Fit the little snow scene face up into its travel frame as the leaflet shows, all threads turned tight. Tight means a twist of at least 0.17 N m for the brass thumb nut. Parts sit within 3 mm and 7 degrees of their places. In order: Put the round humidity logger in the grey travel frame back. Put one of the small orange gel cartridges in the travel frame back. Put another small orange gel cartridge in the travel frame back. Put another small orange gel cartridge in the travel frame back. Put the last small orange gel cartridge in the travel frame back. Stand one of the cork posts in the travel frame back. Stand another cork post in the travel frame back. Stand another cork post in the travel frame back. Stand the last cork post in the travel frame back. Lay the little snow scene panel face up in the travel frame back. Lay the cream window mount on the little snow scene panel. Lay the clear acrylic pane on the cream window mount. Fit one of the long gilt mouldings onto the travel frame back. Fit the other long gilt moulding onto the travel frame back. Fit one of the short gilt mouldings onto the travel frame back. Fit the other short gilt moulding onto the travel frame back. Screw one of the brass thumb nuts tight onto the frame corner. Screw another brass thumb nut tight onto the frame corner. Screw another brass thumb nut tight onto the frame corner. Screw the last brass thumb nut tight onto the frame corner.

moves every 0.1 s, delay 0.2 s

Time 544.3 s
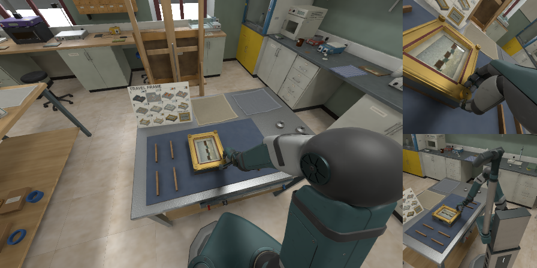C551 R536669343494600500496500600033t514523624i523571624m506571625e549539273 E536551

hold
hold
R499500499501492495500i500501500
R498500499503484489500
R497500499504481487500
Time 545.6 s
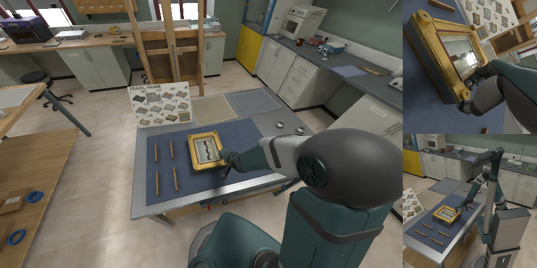C551 R536669342522597511455500589031t515524624i524573625m507569625e547539273 E536551

Rt500503500m500495500
Rm500495500
Rt500498500m500495500
Rt500499500m499500500
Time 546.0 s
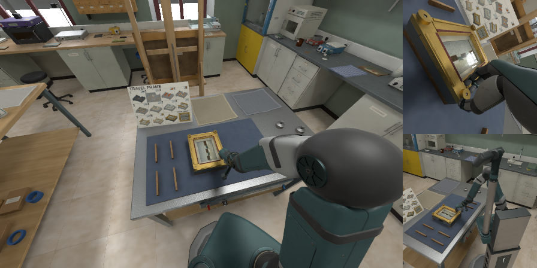C551 R536669342522597511455500589026t515527624i524573625m507563625e547539273 E536551

Rt501510498i500496500m499496498
Rt502520495i499492499m499492496
R500500500500501501500t502526491i499488497m500488494
R501500500498507505500
R502500501496514509500t502525491i499486497m500488495
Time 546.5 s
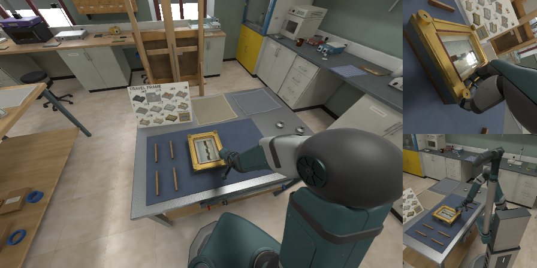C551 R536669342522597511455500589023t515529624i524572625m506561625e547539273 E536551

R502500501495518512500i498486497
R502500501496521514500
R503500501497522515500t505524491i499497499m498485494
R503500501498522515500
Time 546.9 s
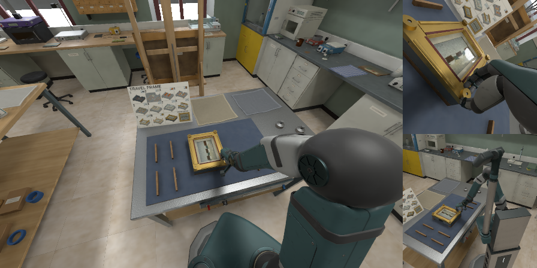C551 R536669342509600503474500597017t513530623i523563623m507562625e548539273 E536551

R503500501499520514500
R503500501500517512500t509523492
R502500501500510507500
R500500501500504503500
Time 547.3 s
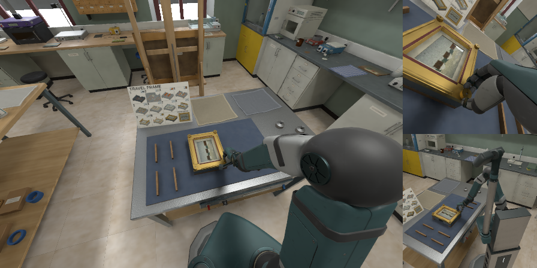C551 R536669342486599501507500600016t510531623i523563623m505561625e549539273 E536551

Rt511523492i499495499m500487494
R499500501
hold
hold
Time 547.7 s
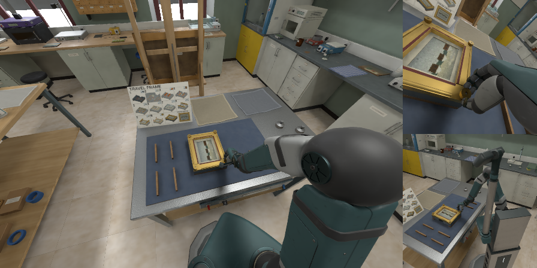C551 R536669342484599502511500599016t510531623i523564624m506561625e549539273 E536551

Rt512523492
hold
hold
R499500501t513523491
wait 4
Rt514523491
Rt511517495i499496499m500490496
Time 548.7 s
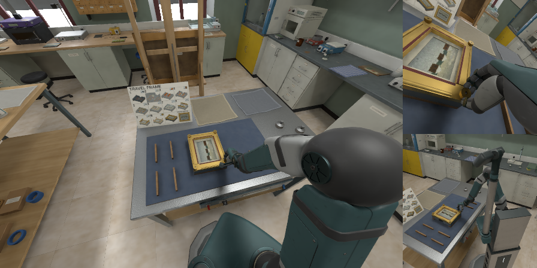C551 R537669342484599502510500599016t511532623i523564624m506561625e549539273 E536551

Rt504506499i500499500m500497499
Rt499499500i500501500m500501500
Rt500497500i500503500m500503500
Rt501496500i500505500m500505500
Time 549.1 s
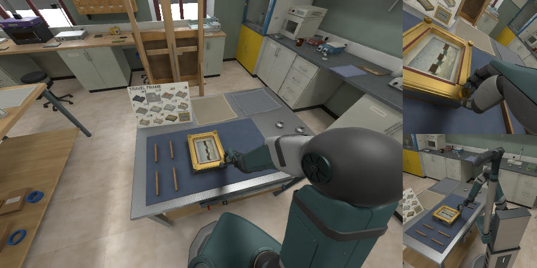C551 R537669342484599502511500599019t510529623i523565624m506562625e550539273 E536551

Rt503493500i500507501m500509500
Rt504494501i501503501m500509500
Rt503497501i501501501m500505500
Ri501500500m501501500
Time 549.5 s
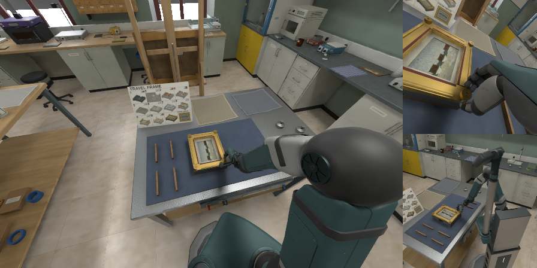C551 R537669343484599502511500599033t513523624i523571625m506571625e550539273 E536551

Rt501500500
Ri500501500
Rt501500500
hold
R500498500
R500489500
R501478498t500494500i500507500m500506500
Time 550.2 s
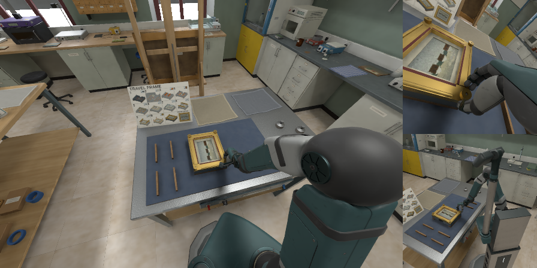C551 R537669342484599502511500599034t515522624i524571625m507572625e550539273 E536551

R501470494t500486500i500514500m500514500
R502466489
R503463484
R503462480
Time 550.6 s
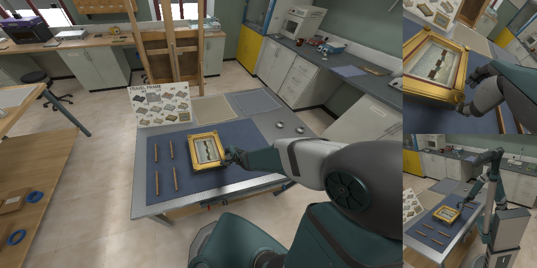C551 R537657340484599502511500599057t515511624i524583625m507583625e551534260 E536551

R503461478500500500500i500501500
R503464478
R502478486
R501493496499500500500
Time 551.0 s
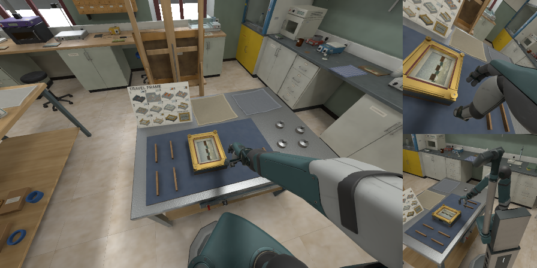C551 R538641331484599503511499599062t515508624i524585625m507586625e553529238 E536551

hold
hold
R500499499
hold
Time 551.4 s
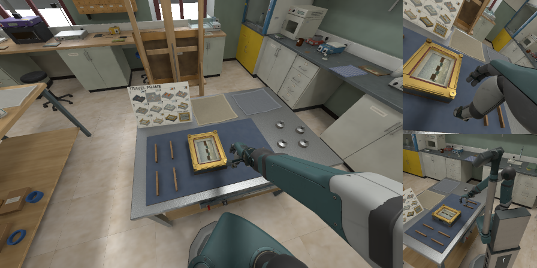C551 R539639330484599502511500599062t515508624i524585625m507586625e554529235 E536551

hold
hold
hold
R500500500
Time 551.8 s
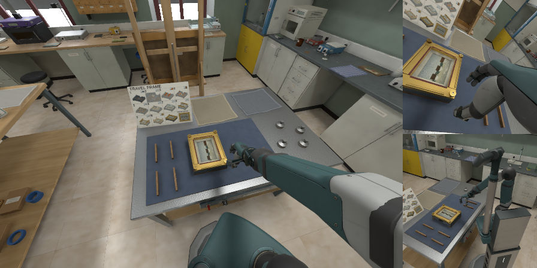C551 R539639330484599502511500599062t515508624i524585625m507586625e554529235 E536551

hold
hold
hold
hold
